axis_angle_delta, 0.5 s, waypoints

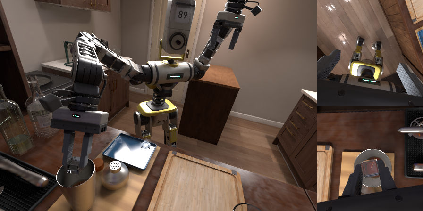R 510 -548 1158, 42 -27 -87, -54 -84 0, 29. L 338 50 1403, 0 0 -100, 0 -100 0, 110. Base. Camera 806 -524 1465, -74 46 -48, 47 87 11

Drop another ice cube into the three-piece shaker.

right position: 0.0 0.0 0.0; gripper: 4.8
left position: 0.0 0.0 0.0
base: 0.0 0.0 0.0
